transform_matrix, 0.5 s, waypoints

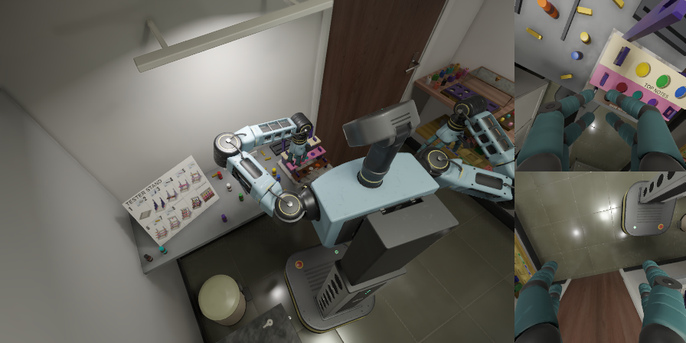R 193 -453 214, 0 1 -100, 2 100 1, 112, tips 19 -66 131, 19 66 131, -19 66 131, -19 -66 131. L 388 63 147, 1 0 -100, 65 -76 0, 15, tips 19 16 130, 19 -15 130, -19 -16 130, -19 16 130. Base. Camera -263 374 1061, 58 -11 -81, -29 -95 -8
right matrix: -1.000 0.016 0.002 0.193 0.016 1.000 0.006 -0.453 -0.001 0.006 -1.000 0.214; gripper: 0.112; thumb: 0.019 -0.066 0.131; index: 0.019 0.066 0.131; middle: -0.019 0.066 0.131; ring: -0.019 -0.066 0.131
left matrix: 0.762 0.647 0.007 0.388 0.647 -0.762 0.000 0.063 0.006 0.005 -1.000 0.147; gripper: 0.015; thumb: 0.019 0.016 0.130; index: 0.019 -0.015 0.130; middle: -0.019 -0.016 0.130; ring: -0.019 0.016 0.130
base: 0.000 0.000 0.000

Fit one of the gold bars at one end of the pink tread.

right matrix: -1.000 0.016 0.002 0.193 0.016 1.000 0.005 -0.452 -0.002 0.005 -1.000 0.215
left matrix: 0.984 -0.177 0.002 0.326 -0.177 -0.984 0.000 0.136 0.002 0.000 -1.000 0.082; gripper: 0.016; index: 0.019 -0.017 0.131; middle: -0.019 -0.017 0.131; ring: -0.019 0.017 0.131
